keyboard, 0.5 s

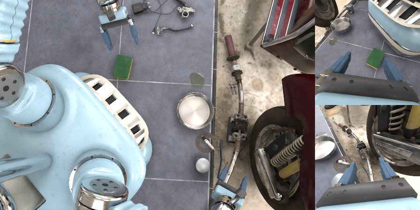R 283 974 -143, 44 66 60, 87 -16 -46, 65. L -125 958 344, 26 65 -71, -97 21 -16, 94. Camera 1101, 0 99 11, 100 0 0

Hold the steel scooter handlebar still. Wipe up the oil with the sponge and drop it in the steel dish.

R> d13 f62 w3 k10 q3 j9 x6 L> a5 f35 s13 i10 e14 j8
